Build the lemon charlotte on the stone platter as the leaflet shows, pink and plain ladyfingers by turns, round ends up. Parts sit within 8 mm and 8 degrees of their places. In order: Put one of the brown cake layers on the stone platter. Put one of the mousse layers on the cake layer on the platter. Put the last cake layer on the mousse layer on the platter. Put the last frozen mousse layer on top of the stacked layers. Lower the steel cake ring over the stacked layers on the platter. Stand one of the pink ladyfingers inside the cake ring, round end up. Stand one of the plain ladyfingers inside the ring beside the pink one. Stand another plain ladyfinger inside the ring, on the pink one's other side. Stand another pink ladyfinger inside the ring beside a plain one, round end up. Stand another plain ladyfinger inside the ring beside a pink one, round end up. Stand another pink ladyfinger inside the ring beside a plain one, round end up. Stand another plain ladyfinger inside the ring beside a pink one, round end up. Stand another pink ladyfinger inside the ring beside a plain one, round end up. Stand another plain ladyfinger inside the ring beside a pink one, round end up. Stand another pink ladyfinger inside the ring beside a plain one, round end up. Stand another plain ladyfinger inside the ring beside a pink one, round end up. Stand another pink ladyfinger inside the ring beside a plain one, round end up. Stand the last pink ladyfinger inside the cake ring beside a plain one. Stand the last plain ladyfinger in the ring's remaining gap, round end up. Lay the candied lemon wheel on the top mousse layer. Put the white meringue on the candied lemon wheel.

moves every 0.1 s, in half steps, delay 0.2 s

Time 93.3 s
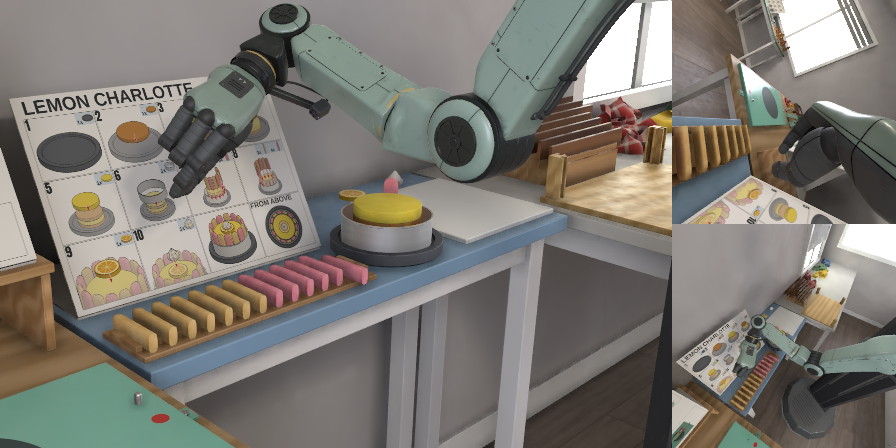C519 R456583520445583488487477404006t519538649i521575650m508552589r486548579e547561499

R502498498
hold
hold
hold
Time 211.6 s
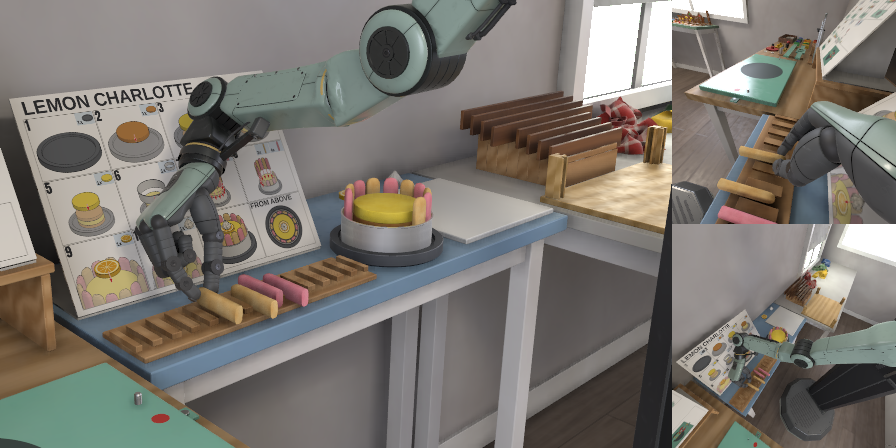C519 R462615513532589467424504435000t519542648i522569650m508552580r487549571e526537504

R502468524505508512500
R513472529510512517500t501505499i501496499r500501500
R525476532514510523500m500500499
R533480535517510527500t501506499i501494499r500501499
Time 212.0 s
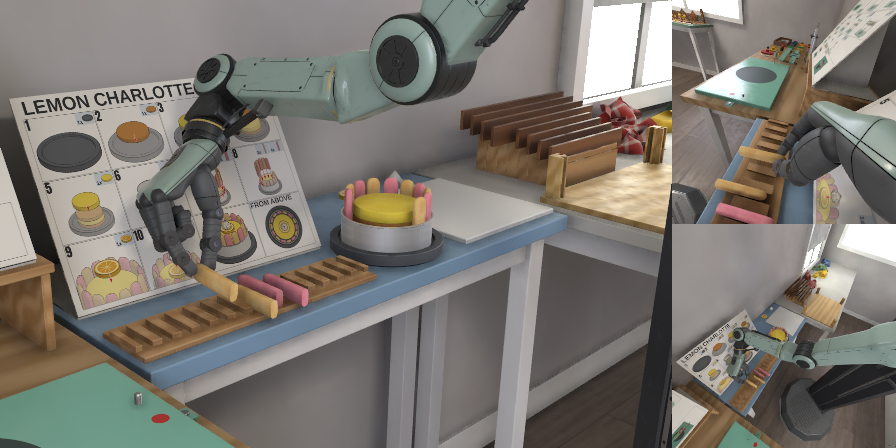C519 R461608517526591468421501439000t519542648i522569650m508553580r487550570e529540503

R538482537517510529500t501508498i501492498m500501498r500501498
R546478544521510532500t501509497i501491497m500501498
R555474549525510536500t501510497i501490497m500501498
R563470554530508539500r500500499
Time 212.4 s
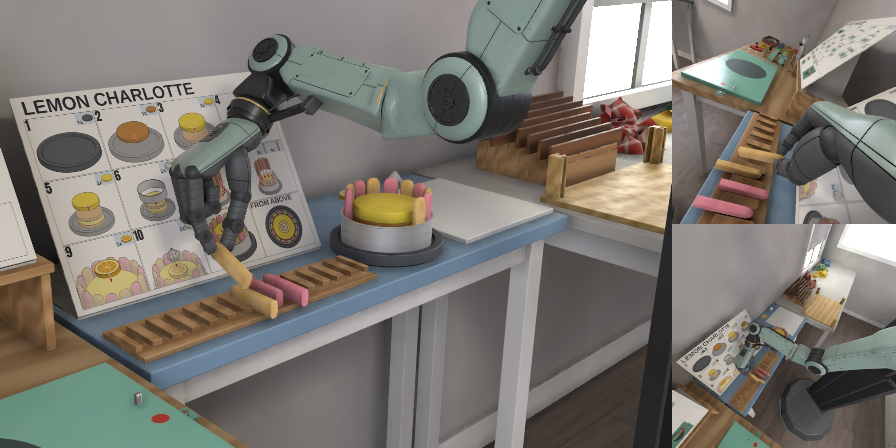C519 R467603526504598480417492445000t520543648i522569650m508554578r487551569e544549496

R570466560534508541500t501510497m500500499
R574466561538508539500i502490496
R576466563542508538500
R576464563544508536500
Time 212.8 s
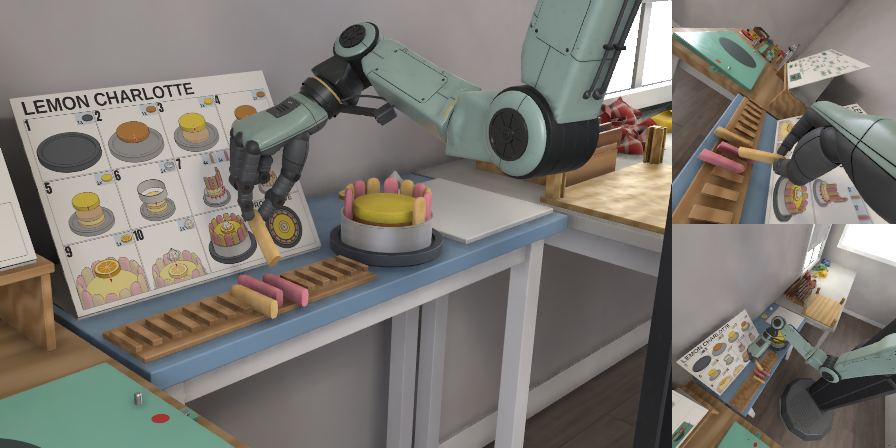C519 R480596539473596504418480447000t519543648i522568650m508554576r487551568e561556486

R578464563545510534500
R580464565547512532500
R580466565547512530500
R578470563547514526500
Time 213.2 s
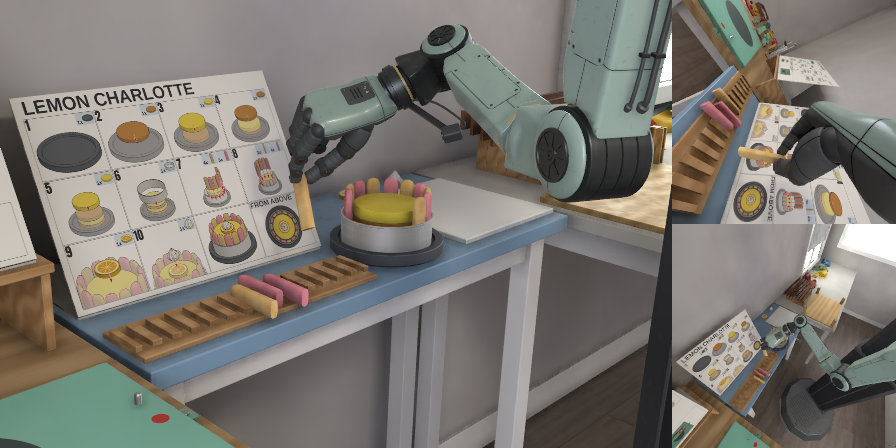C519 R496587554450579536420475445000t519543648i522568650m508554576r487551568e572560475

R576476559546516522500
R559490547538514515500
R537506531523512508500
R520514516512508503500
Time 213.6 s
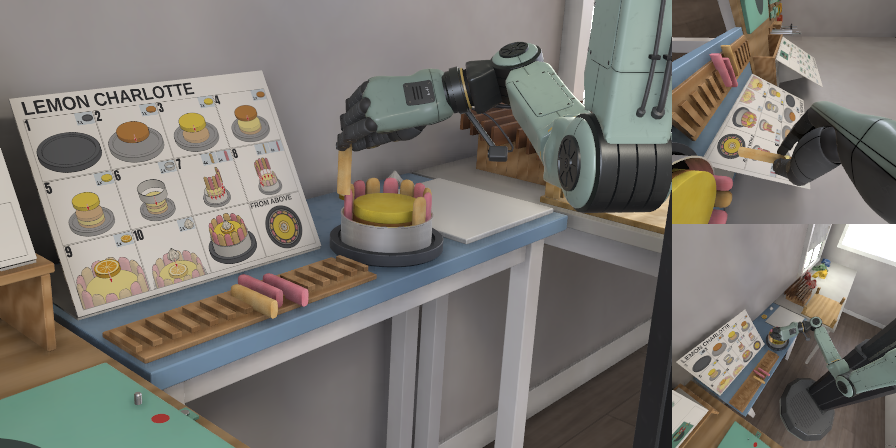C519 R513579568443552564419479445000t519543648i522568650m508554576r487551568e576560467

Rt502509498i501492498m500500499
Rt501505499i500496499
Rt501503499i500497499m500500501r500500501
Rm500499502
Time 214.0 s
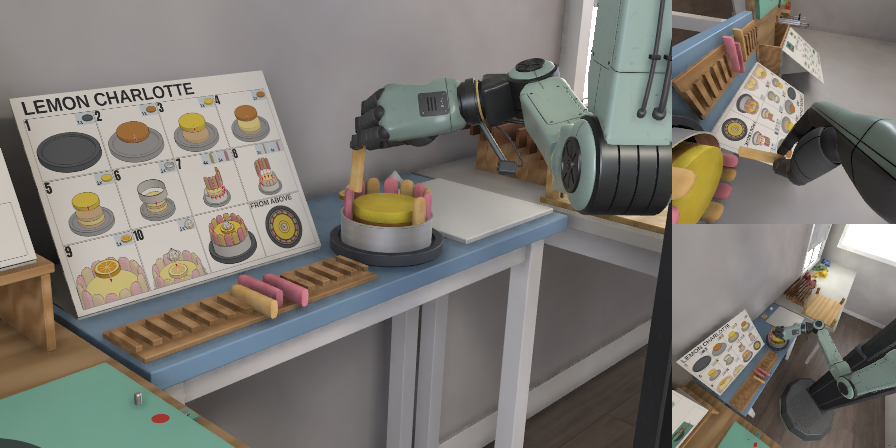C519 R516581571444545570418481447000t520543648i522569650m508554576r487551568e576560464

R502510498498502500500i501496499m500499503r500499502
R502524498494506503500t501504499i501495499
R502532498492506505500
R502532498
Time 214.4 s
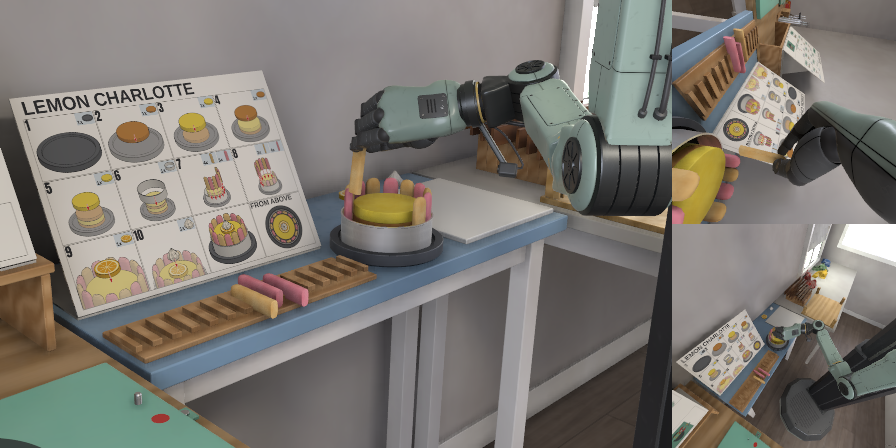C519 R517582571445546570417481448000t520542648i522569650m508553578r487551569e576560464

R502528500
R504524502
R504522504
R502522502
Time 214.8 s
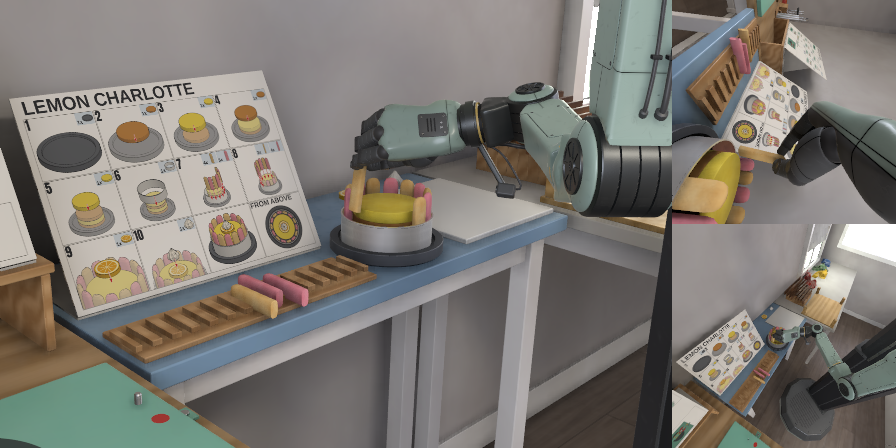C519 R517589571446547570416477450000t520542648i522569650m508553579r487550570e576560463

R498522500502500498500
R494522497503502494500
R490526497505504491500
R488534497505504489500
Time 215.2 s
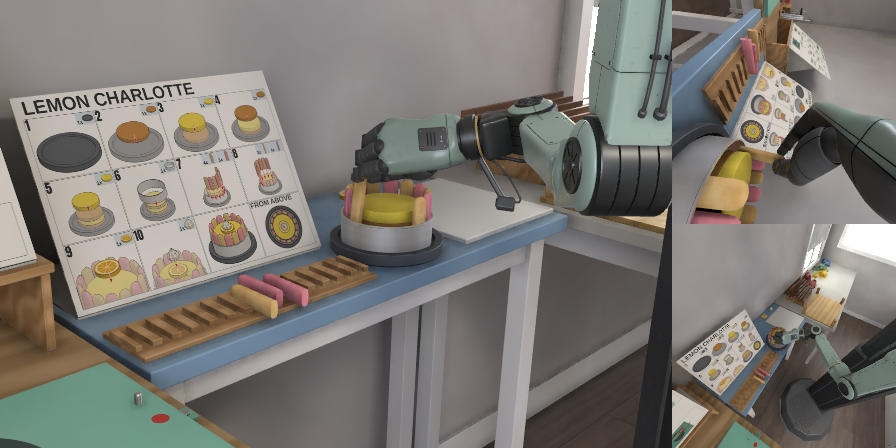C519 R517594571446547570416479450000t520542648i522569650m508553579r487550570e576560464

R490534497505504491500t500506498
R494528497505502493500t500507498i500494498r500501500
R498518498t501508498i501492498m500501498r500501499
R500512500500500498500t501504499i501495498m500500499
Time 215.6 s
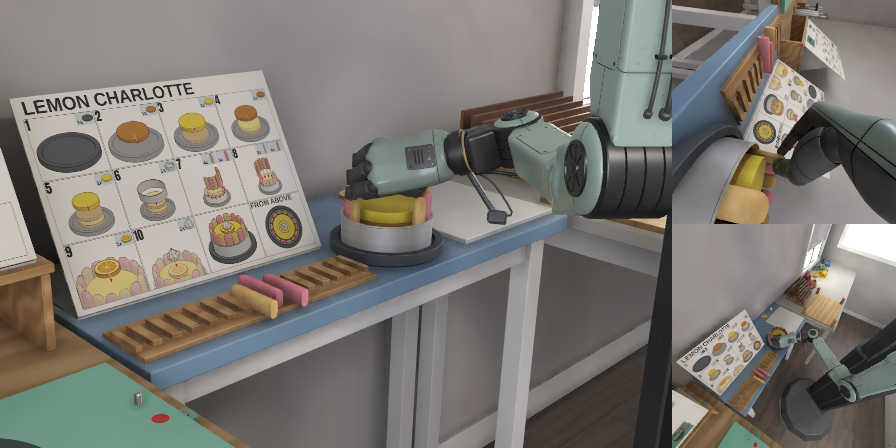C519 R515601570452547574413487452000t520543648i522569650m508553579r487550570e577560462

R500508500
Rm500500501r500499501
Rt501505499m500500501
Rt501506498i501493498
